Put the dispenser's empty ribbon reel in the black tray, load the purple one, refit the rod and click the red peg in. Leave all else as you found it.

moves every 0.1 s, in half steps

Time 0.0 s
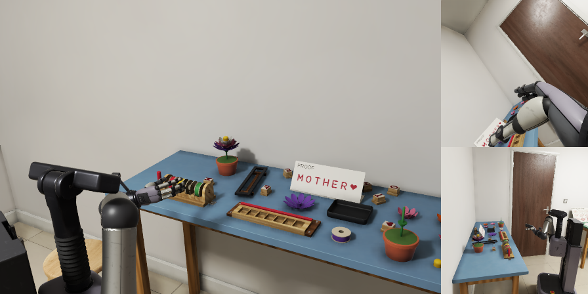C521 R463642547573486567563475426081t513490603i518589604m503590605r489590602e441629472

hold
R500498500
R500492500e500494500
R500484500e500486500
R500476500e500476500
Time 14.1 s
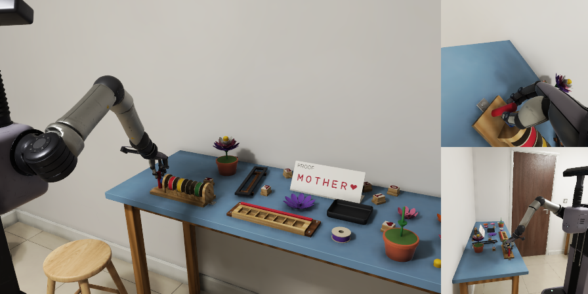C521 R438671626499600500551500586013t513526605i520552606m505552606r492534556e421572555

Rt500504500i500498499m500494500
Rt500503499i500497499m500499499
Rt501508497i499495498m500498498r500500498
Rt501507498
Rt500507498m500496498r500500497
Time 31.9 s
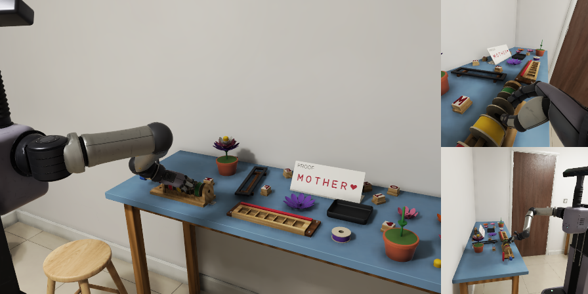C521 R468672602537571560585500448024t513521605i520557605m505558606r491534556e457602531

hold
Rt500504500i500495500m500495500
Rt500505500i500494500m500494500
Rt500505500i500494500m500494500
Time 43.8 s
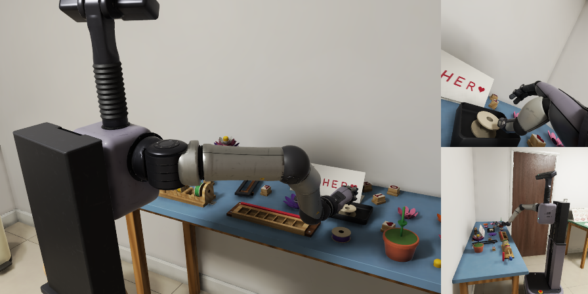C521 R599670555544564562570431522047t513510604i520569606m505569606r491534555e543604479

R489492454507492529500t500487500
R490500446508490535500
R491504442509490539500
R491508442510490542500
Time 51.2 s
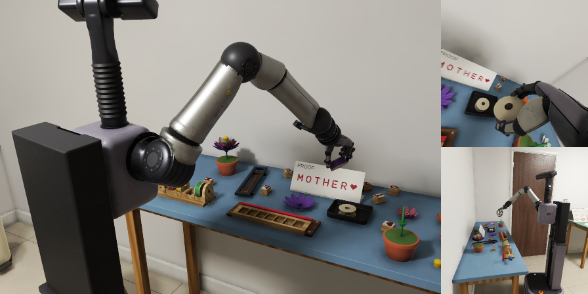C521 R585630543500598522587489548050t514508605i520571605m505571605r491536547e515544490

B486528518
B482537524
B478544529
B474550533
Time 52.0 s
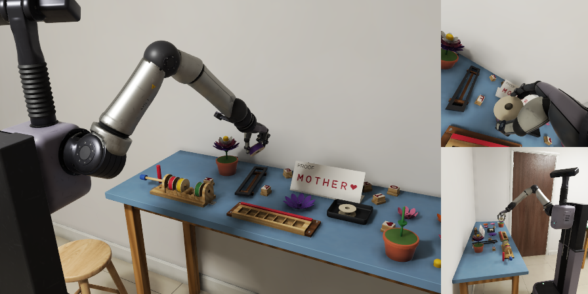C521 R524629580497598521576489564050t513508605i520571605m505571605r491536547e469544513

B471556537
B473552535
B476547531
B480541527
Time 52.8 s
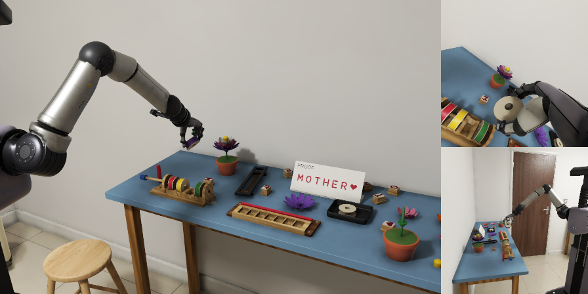C521 R474629599494598521566488574050t513508605i520571605m505571605r491536547e426545526

hold
hold
hold
hold
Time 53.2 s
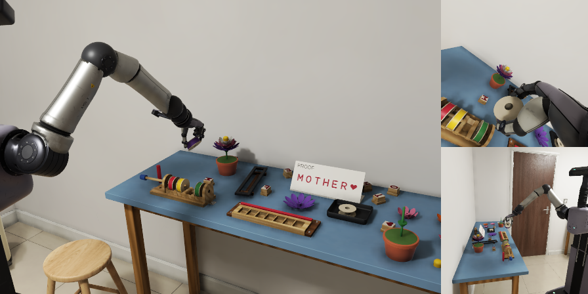C521 R476630599494598521566489574050t513508605i520571605m505571605r491536547e426545526

hold
hold
hold
R495508503496500493500
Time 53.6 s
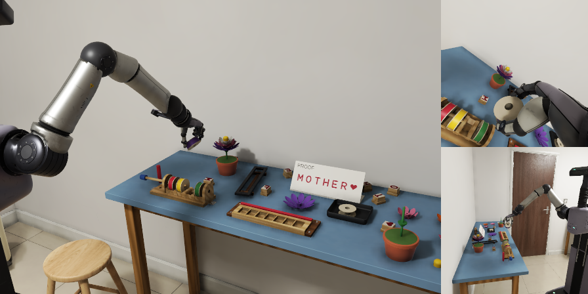C521 R475629599494598521566489574050t513508605i520571605m505571605r491536547e426544526

R490520506489498485500
R485534513481496477500
R484544517477496470500
R483552519474496465500
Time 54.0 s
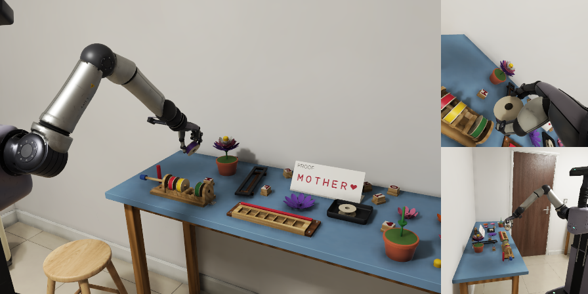C521 R474636601508599510563488577050t513508605i520571605m505571605r491536547e424546531

R483556519470496462500e460528571
R481556518470494462500e445534583
R479556520470494462500e433542589
R479556520470494462500
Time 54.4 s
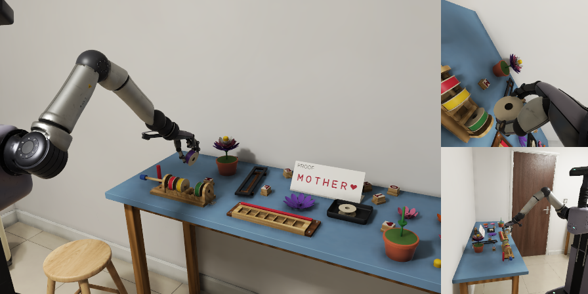C521 R472646604530595492558488581050t513508605i520571605m505571605r491536547e416552544

R483558519472496464500
R484556517472496464500
R484554517473496467500t499516498e445568559
R484542515478496472500e468554540
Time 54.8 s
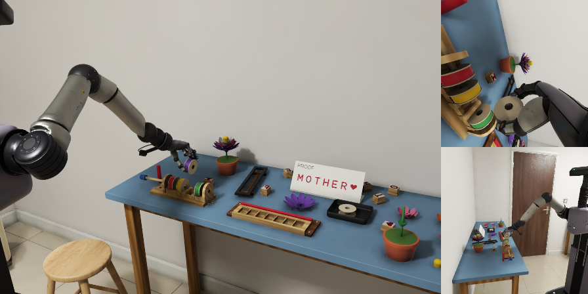C521 R470656606549584478554491584050t513508604i520571605m505571605r491536547e404563558

R487532509484496480500e489538522
R493516504491498487500e500520510
Re499510504
hold
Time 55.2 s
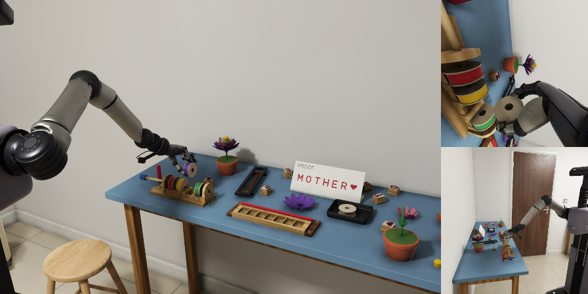C521 R469659607555579474552492585050t512508604i520571605m505571605r491536547e403568561

hold
hold
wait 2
R499520498t502517498
R499544498
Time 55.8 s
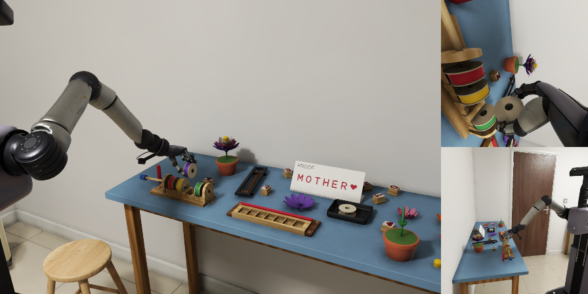C521 R469660607555579474552492585050t512508604i520571605m505571605r491536547e403569561

R499560498
R498562500
R498558500
R498554500
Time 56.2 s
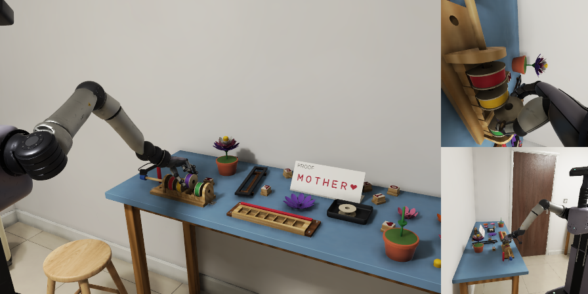C521 R469671607555579474552492585050t513508604i520571605m505571605r491536547e404577564

R499542498
R499532498t500512499i500495500m499494499
Rt500504500i500498500m500498500
R496506499t500499500i500501500m500501500
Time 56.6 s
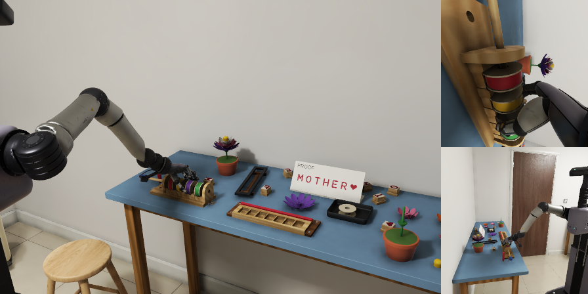C521 R469677607556579474552491585052t513508604i520571605m505572605r491536547e406582565

R496500499t500498500i500502500m500502500
Rt500497500i500503500m500503500
Rt500496500i500504500m500504500
Rt500496500m500504500r500499504
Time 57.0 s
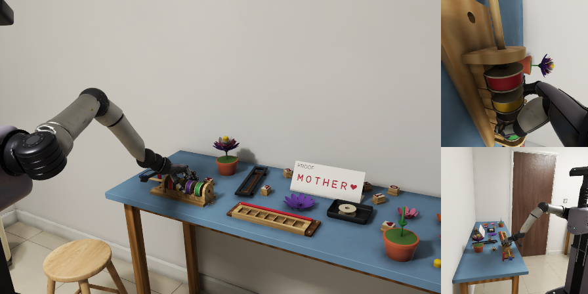C521 R469677607555579474552492585059t513504605i520575605m505576605r491536547e406582565

Rm500502500
Rr500500505
Rr500499505
hold
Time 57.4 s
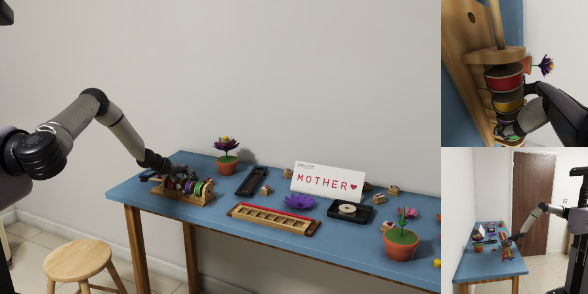C521 R469677607555579474552492585062t513502605i520576605m505577605r491535553e406582565

Rr500499503
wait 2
R493478502
R486458507
R467438517504498499500
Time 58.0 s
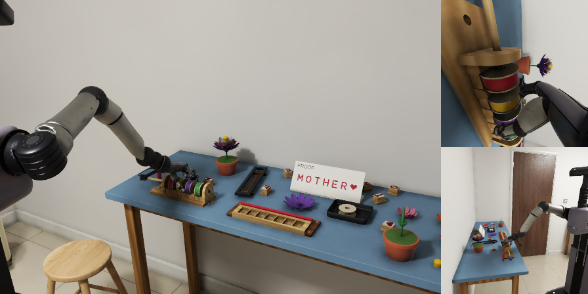C521 R469674608555579474552491585062t513502605i520576605m505577605r491534555e405580564

R444436526509496498500t500504500i499495500m500496500e481442485
R422454534521494497500t500512500i499487500m500488500e478454489
R406478539534492496500t500512500m500488500e492474492
R397498541542490496500t500502500i500499500m500499500e490496500
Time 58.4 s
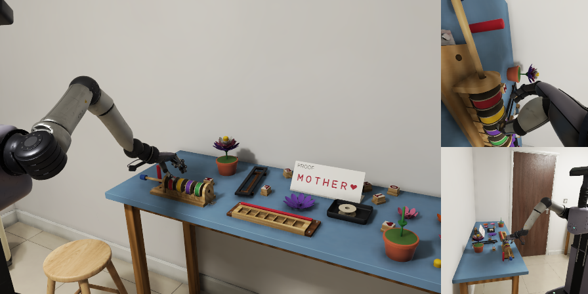C521 R457666613557580484549481585043t513511605i520566605m505568605r491534555e401572563

R394506540544490496500t500507499i500497500m500497499r500500499e499510504
R394510540546488497500t500499500i501500500m500499500r500500501e493524511
R394512540546488497500t500505500i500495500m500495500r501500500e497534514
R396512541546488497500t500501500i500498500m500498500r500500501e501546515
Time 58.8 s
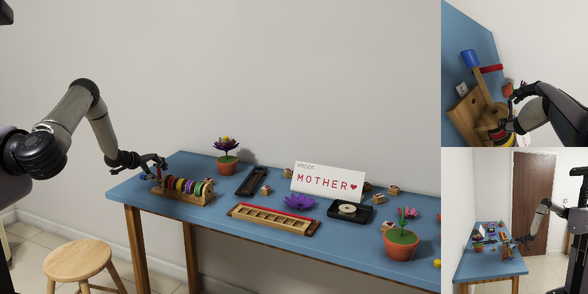C521 R439668621559580510543458580039t513514604i520565605m505566605r491534555e400575564

R396510541546490497500t500505500i500498500e498556516
R400512540544490496500t500501500i500501500m500499500e488564518
R407510537542490496500t500499500e486564515
R423510529534490496500e485560513
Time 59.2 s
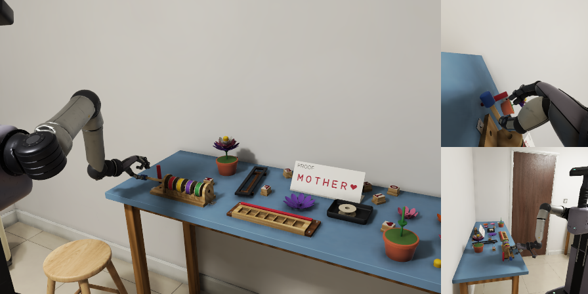C521 R421670629560573534537437568035t513516604i520564605m505564605r491534556e399585567

R444506519525494498500t500499500
R469504511515496497500
R485500504
Ri500499500
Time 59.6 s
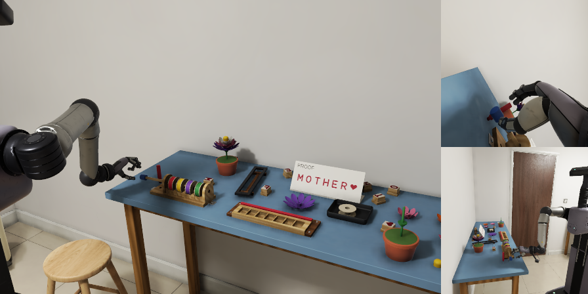C521 R414670632560567544535429562036t513515604i520564605m505564605r491534556e396591568

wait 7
R500500498
hold
hold
R500498500
hold
hold
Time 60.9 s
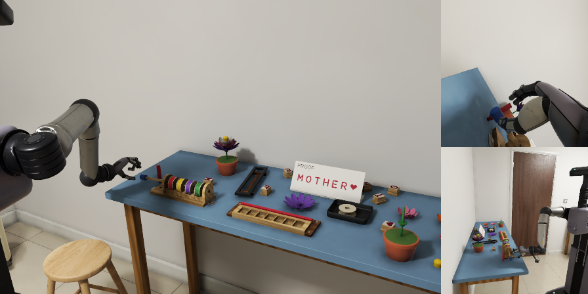C521 R414671632560567544534429562036t513515604i520563605m505564605r491534556e396591568

R507510504t500503500i500499500m500499500
R516520510500500502500t501508499i500496499m500497499r500500498
R521528513t500501500i500499500m500499500r501500500
R521526515t500498500
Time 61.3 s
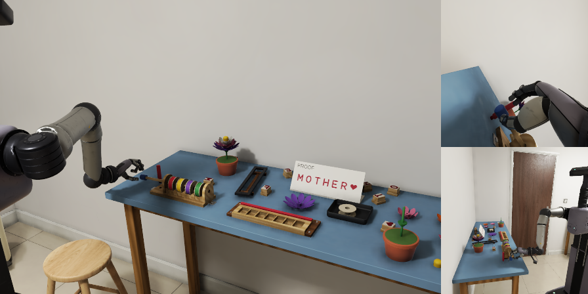C521 R417674634559568544535429562030t513519604i520561605m505562605r492534555e397594568

R519524513r500500501
R516518512i500501500
R511512507
hold
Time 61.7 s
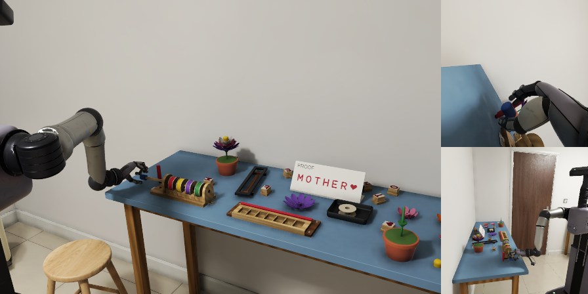C521 R420677636559568544535429562034t513516604i520562605m505562605r492534556e398598568

hold
Rt500504500i500496500m500496500
Rt500505500m500495500
Ri500496500
Rt500504500i500496500m500495500
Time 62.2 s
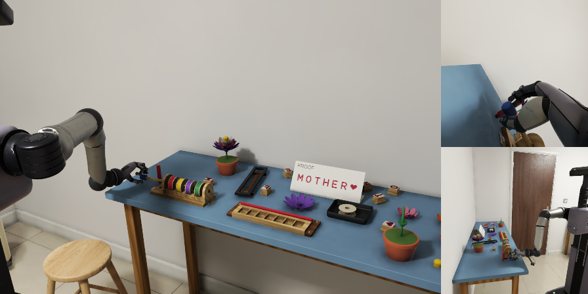C521 R420678636559568544535430562026t513520604i520559605m505558605r492534556e398599568

Rt500504500i500496500m500495500
Ri500496500m500495500
Rt500504500i500496500m500495500
Rt500499500i500495500m500501500
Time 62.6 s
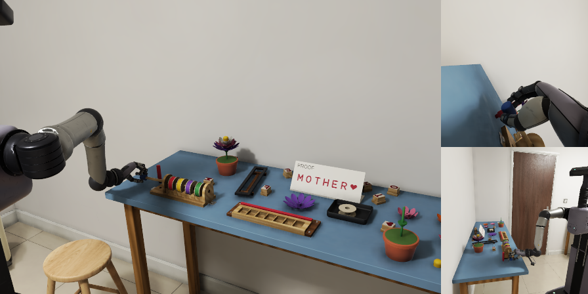C521 R420677636559568544535430562020t513522605i520554605m505554606r492534556e398599568

Ri500495500
Rt500509498i499498499m500495498r500500499
Rt501518495i499495498m500491497r500500497
Rt502524492i498492497m500488496
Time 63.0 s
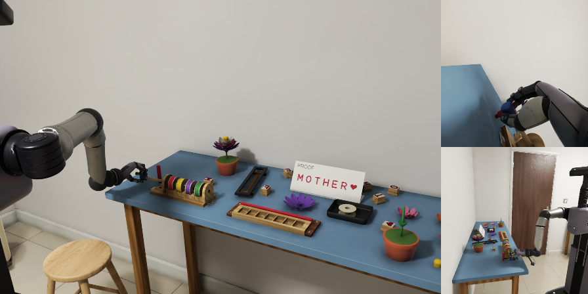C521 R420677636559568544535430562018t513523604i520553605m505553605r492534555e398599568

Ri499490497
Rr500500498
Ri499490496m499489495r500500498
Rr500500498
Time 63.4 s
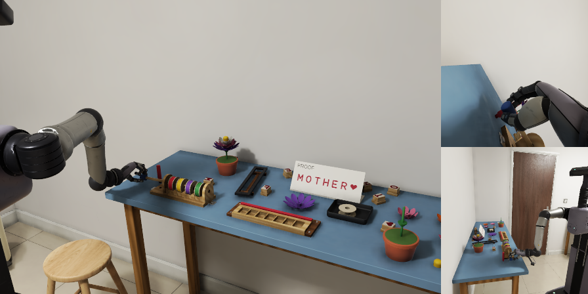C521 R420677636559568544535430562016t513524604i520553605m506553605r492534551e398599568

hold
Rr500500498
hold
R505496497501500502500
R514492491503500505500t503521493r500501498
